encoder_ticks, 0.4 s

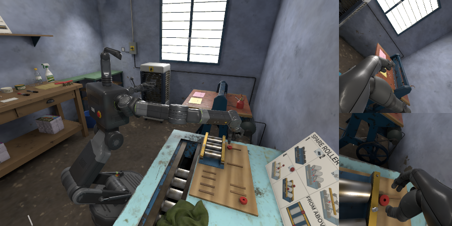R joints -56 103 42 49 132 -52 -45, 461 -698 83, 0 0 -100, 100 4 0, 42, tips 15 18 124, 24 75 125, 6 75 125, -10 40 66, -21 40 59. L joints 20 0 0 132 15 -56 87, 522 143 259, 65 -75 10, -76 -65 4, 96, tips 15 12 123, 21 -106 124, 4 -106 125, -13 -107 122, -28 -104 102. Torso joints 262. Base. Camera -423 -1007 651, 65 64 -42, 71 -71 3
1410,3225,2531,2601,3554,1456,1536,42,15,18,124,24,75,125,6,75,125,-10,40,66,-21,40,59,2280,2042,2049,3551,2213,1406,3043,96,15,12,123,21,-106,124,4,-106,125,-13,-107,122,-28,-104,102,262,0,0,2048

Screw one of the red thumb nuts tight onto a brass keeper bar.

1339,3230,2539,2593,3612,1497,1499,42,15,18,124,24,75,125,6,75,125,-10,40,67,-22,40,59,2280,2042,2049,3551,2213,1406,3043,96,15,12,123,21,-106,124,4,-106,125,-13,-107,122,-28,-104,102,262,0,0,2048
